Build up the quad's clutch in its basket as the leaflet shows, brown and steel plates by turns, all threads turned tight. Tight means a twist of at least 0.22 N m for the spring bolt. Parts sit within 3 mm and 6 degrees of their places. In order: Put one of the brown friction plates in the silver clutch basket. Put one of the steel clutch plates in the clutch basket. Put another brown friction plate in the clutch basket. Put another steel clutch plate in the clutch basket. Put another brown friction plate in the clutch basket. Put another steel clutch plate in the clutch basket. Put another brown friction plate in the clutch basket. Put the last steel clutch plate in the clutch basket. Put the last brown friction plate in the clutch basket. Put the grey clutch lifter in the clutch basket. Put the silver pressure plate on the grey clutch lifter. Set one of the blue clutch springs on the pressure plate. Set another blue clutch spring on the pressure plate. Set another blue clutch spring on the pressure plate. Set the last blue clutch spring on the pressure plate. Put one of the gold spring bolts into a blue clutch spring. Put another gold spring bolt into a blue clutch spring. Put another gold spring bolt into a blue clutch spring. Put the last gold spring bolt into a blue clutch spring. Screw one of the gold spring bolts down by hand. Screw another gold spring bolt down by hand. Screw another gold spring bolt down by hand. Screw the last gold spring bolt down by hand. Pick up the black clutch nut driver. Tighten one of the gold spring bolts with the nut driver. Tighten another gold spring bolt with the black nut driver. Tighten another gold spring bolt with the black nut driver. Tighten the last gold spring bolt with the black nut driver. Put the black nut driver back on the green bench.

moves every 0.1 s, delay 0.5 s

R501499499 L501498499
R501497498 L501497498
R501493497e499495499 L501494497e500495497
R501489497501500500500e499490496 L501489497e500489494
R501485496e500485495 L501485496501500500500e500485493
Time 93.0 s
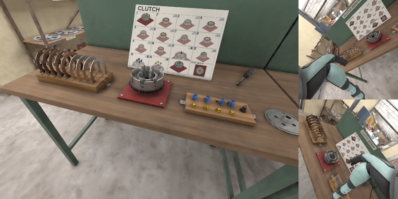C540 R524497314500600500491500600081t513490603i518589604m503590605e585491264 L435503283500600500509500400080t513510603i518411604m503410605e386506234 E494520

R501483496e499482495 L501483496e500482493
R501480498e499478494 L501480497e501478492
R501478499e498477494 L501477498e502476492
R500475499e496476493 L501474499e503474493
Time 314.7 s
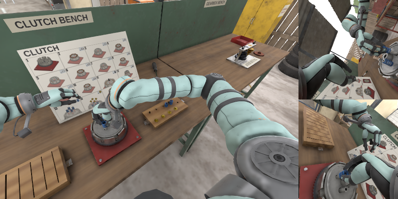C546 R464606320496600498405497532010t512528604i520552605m505551605e559570334 L437591335542570558429565473004t513473605i513448606m506463562e397598237 E471541

R500504499
hold
hold
R501499499t500508498m500497499
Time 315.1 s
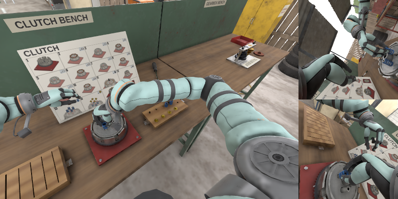C546 R464609320497600498405497532010t512528604i520552605m505551605e559572334 L437591335542570558429565473004t513473605i513448606m506463562e397598237 E471541

Rt500503500i500498500m500499500
Rt500499500i500501500m500501500
Ri500502500m500501500
Rt500498500i500502500m500502500
Rt500498500i500503500m500502500
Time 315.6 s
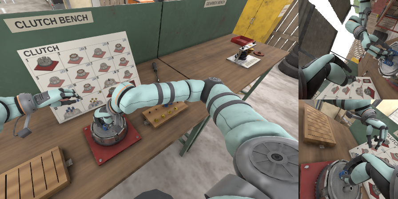C546 R464611320496600498405497531010t512528604i520552605m505551605e559574333 L437591335542570558429565473004t513473605i513448606m506463562e397598237 E471541

Rt500497500i500503500m500503500
Rt500497500i500502500
Rm500502500
Rt501498500
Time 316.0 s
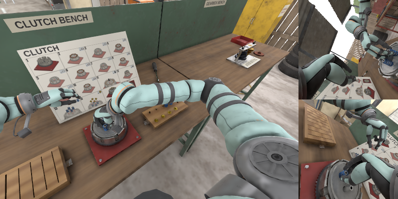C546 R464611320496600498405497532014t512526605i520553605m505552605e559574333 L437591335542570558429565473004t513473605i513448606m506463562e397598237 E471541

R501497499
R503491501500501500500
R507485504t500498500i500502500m501503500
R516484510500502500500t500497500i500503500m501504500
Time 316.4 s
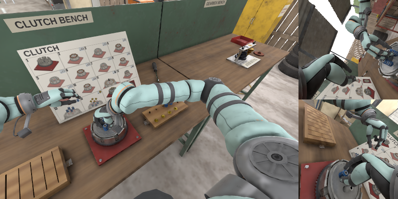C546 R464611320496600498405497532020t512523605i520556605m505555605e559574333 L437591335542570558429565473004t513473605i513448606m506463562e397598237 E471541

R526485517500504500500e526490497
R534490522500504499500
R539494526500504499500
R540497528500504499500
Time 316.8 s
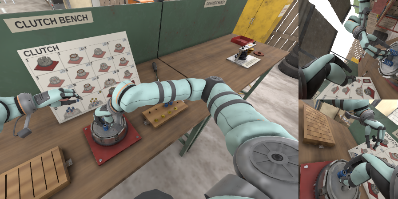C546 R465609321496600498405497532022t513522605i520556605m505556605e560573334 L437591335542570558429565473004t513473605i513448606m506463562e397598237 E471541

R540499528501504499500
R540500528501504499500
R540501528500504499500
R540503528500504499500
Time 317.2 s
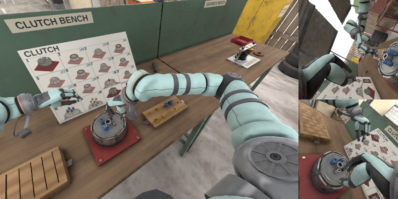C546 R477604330497600498407498537027t513519605i520559605m506560605e571568333 L437591335542570558429565473004t513473605i513448606m506463562e397598237 E471541

R540505527501504499500
R539507527501504499500
R539508527500504499500
R537511526500504499500
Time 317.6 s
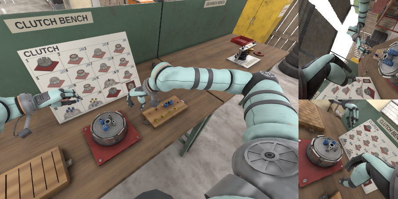C546 R495605343498600499410498543028t513519605i520559605m506560605e589561326 L437591335542570558429565473004t513473605i513448606m506463562e397598237 E471541

R534514524501504499500
R530517520501504499500
R524519516501503499500
R517520511500503499500
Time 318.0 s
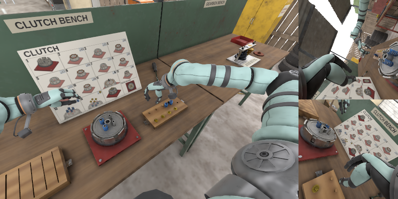C546 R512608355498600500412499548028t513519605i520559605m506560605e600555318 L437591335542570558429565473004t513473605i513448606m506463562e396598237 E471541

R511520506
R505513502501501499500
R501505500
hold
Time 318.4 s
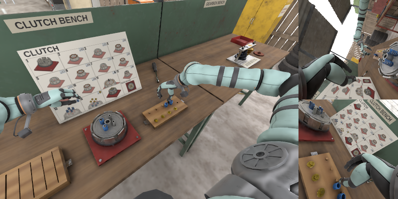C546 R527615366499600500415499553028t513519605i520559605m506560605e605553314 L437591335542570558429565473004t513473605i513448606m506463562e396598237 E471541

R500499498
hold
hold
hold
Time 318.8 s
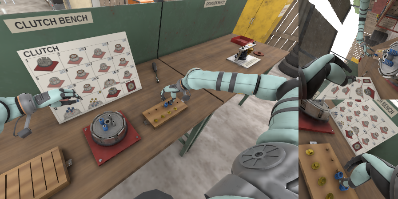C546 R531623369500600500416500555028t513519605i520559605m506560605e606557313 L437591335542570558429565473004t513473605i513448606m506463562e396598237 E471541

hold
R499498499
R498498498
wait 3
R499504499
R498509499
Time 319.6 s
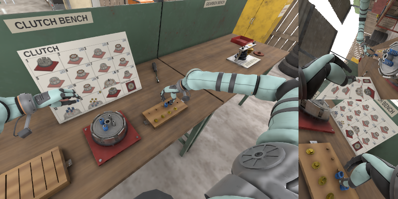C546 R531623369500600500417500555028t513519605i520559605m506560605e606557313 L437591335542570558429565473004t513473605i513448606m506463562e396598237 E471541

R498510500
R499508499
hold
R500499499
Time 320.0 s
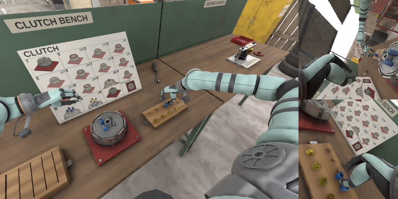C546 R531624369500600500417500555028t513519605i520559605m506560605e606557313 L437591335542570558429565473004t513473605i513448606m506463562e396598237 E471541

hold
Rt500507500i500495500m500495500
hold
Ri500495500m500495500
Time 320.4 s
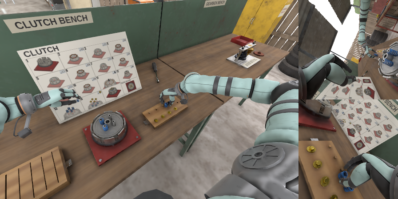C546 R530628369500600500417500555028t513519605i520559605m506560605e605560314 L437591335542570558429565473004t513473605i513448606m506463562e396598237 E471541

Rt500505500i500495500m500495500
Rt500505500i500495500m500495500
Rt500505500i500495500m500495500
Rt500503499i499499500m500499499
Rt501508497i499498499m499497498
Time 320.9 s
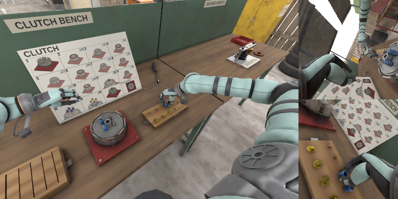C546 R530628369500600500417500555018t513524605i520555605m506556605e605561314 L437591335542570558429565473004t513473605i513448606m506463562e396598237 E471541

Rt501512495i499496498m499496497
Rt501512496i499495498m499495498
R499493498i499494498m500494498
R498483497
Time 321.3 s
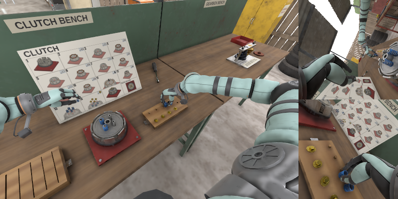C546 R530628369500600500417500555013t513526605i521552606m506552606e605561314 L437591335542570558429565473004t513473605i513448606m506463562e396598237 E471541

R494473495
R489465493
R481461489
R472461484
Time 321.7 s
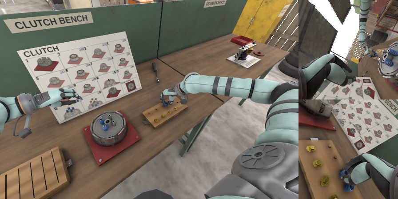C546 R530628369500600500417500555011t513529604i520552605m505553605e605561314 L437591335542570558429565473004t513473605i513448606m506463562e396598237 E471541

R466465480
R461472478
R457478476
R455482475
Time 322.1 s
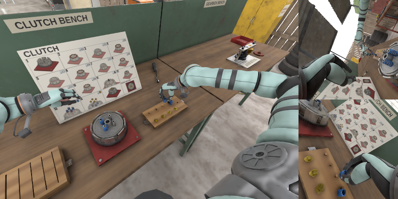C546 R527616367500600501417500555011t513528604i520552605m505552605e605555314 L437591335542570558429565473004t513473605i513448606m506463562e396598237 E471541

R454486474499500501500
R454490474
R454494473
R454497473
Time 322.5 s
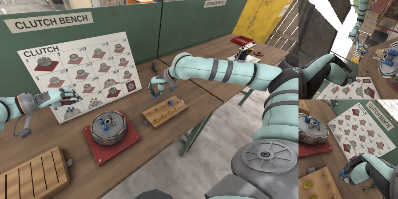C546 R511602359501600501417500555011t513528604i520552605m505552605e600553318 L437591335542570558429565473004t513473605i513448606m506463562e396598237 E471541

R455500474t499510497
R458503476
R464508479
R472513483
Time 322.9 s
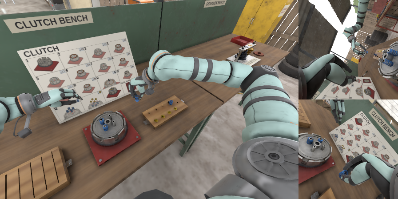C546 R491597347500600500417500555011t513528604i520552605m505552605e586557328 L437591335542570558429565473004t513473605i513448606m506463562e397598237 E471541

R483512489
R493507495
R499502498
R501500499
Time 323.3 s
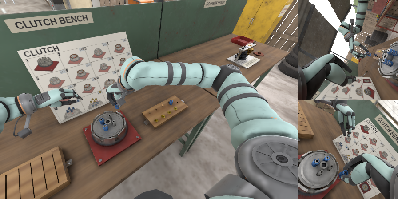C546 R471599337500600500417501555011t512528604i520552605m505552605e567562335 L437591335542570558429565473004t513473605i513448606m506463562e397598237 E471541

hold
R501499499
hold
hold
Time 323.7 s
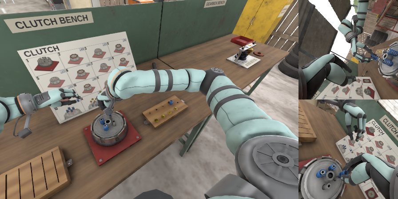C546 R465604333500600500417500555011t512528604i520552605m505552605e557566335 L437591335542570558429565473004t513473605i513448606m506463562e397598237 E471541

hold
hold
hold
R502499500
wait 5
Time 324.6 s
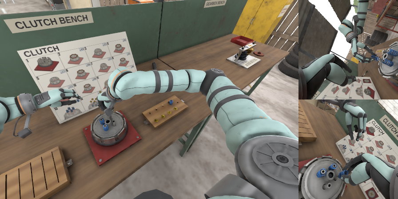C546 R465604333500600500417500555011t512528604i520552605m505552605e558566335 L437591335542570558429565473004t513473605i513448606m506463562e397598237 E471541

hold
R501498498500500502500
R502499498499500503500t501510497i499494498
R503499498499500503500
R502499498499500504500
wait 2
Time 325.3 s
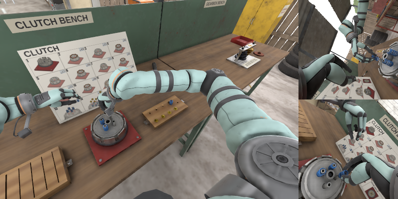C546 R465604333499600500417500555011t512528604i520552605m505552605e558566335 L437591335542570558429565473004t513473605i513448606m506463562e397598237 E471541

R501500499
R501502499
R500503499
R500502499
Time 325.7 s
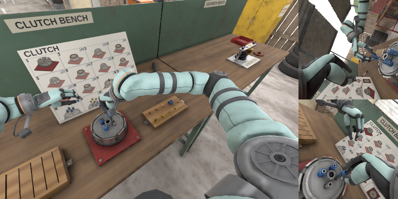C546 R466604333494600498417496555011t512528604i520551605m505552605e561568335 L437591335542570558429565473004t513473605i513448606m506463562e397598237 E471541

hold
hold
hold
R501505499
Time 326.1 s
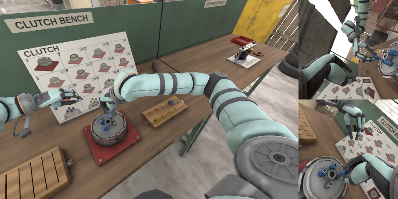C546 R466605333494600498417496555011t512528604i520551605m505552605e561569334 L437591335542570558429565473004t513473605i513448606m506463562e397598237 E471541

R501511499
R500511499
R500509498
hold
R501500499
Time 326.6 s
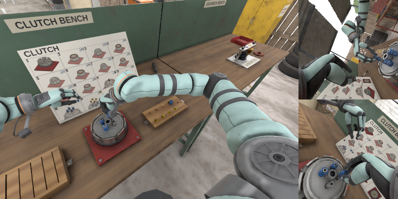C546 R466606333494600498417496555011t512528604i520551605m505552605e561569334 L437591335542570558429565473004t513473605i513448606m506463562e397598237 E471541

hold
hold
Rt501507498i499495498m500496498
Rt500502500i500498500m500499500
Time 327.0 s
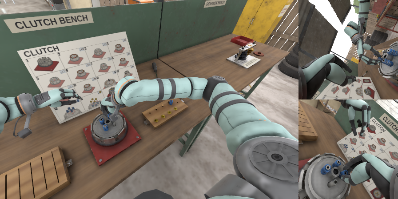C546 R466611333494600498417496555011t512528604i520551605m505552605e561573333 L437591335542570558429565473004t513473605i513448606m506463562e397598237 E471541

Rt500499500i500501500m500501500
Rt500499500i500502500m500502500
Rt500499500i500502500m500502500
Rt500498500i500503500m500502500
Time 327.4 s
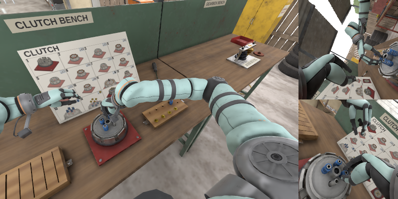C546 R466612333494600498417496555011t512528604i520551605m505552605e562573333 L437591335542570558429565473004t513473605i513448606m506463562e397598237 E471541

Rt500497500i500503500m500503500
Rm500502500
Rt500498500
Rt500498500i499501500
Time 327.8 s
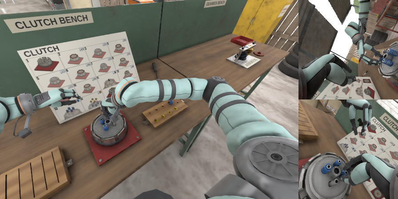C546 R466612333494600498417496555014t513526605i521553605m505553605e562573333 L437591335542570558429565473004t513473605i513448606m506463562e397598237 E471541

R501498499
R502492500500502500500
R505485502500504500500t500497500i500502500m500502500
R514484506500507499500t500497500i500503500m500503500
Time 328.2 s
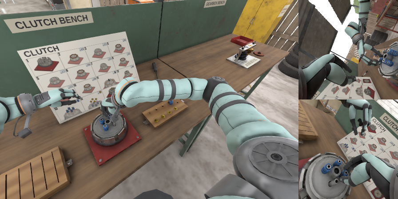C546 R466611333494600498417496555020t512523605i521556605m505556605e562573333 L437591335542570558429565473004t513473605i513448606m506463562e397598237 E471541

R524486511500511499500
R533489516500514499500
R540493521500516499500
R543496523500516499500
R545498523500515499500
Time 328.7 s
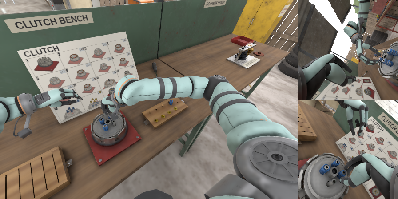C546 R467609334494600498418496558022t512522605i520557605m505557605e562571334 L437591335542570558429565473004t513473605i513448606m506463562e397598237 E471541

R544499523500514499500
R544501523500514498500
R544503523500514498500
R544505523500514498500
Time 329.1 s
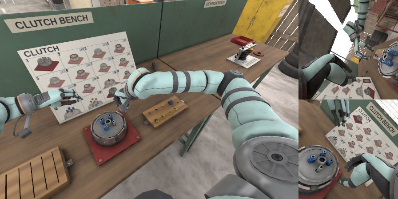C546 R480604341495600499432497573027t512519605i520560605m505559605e573565333 L437591335542570558429565473004t513473605i513448606m506463562e397598237 E471541

R543506522500514499500
R543508522500515499500
R542511521500515498500
R539514520501514498500
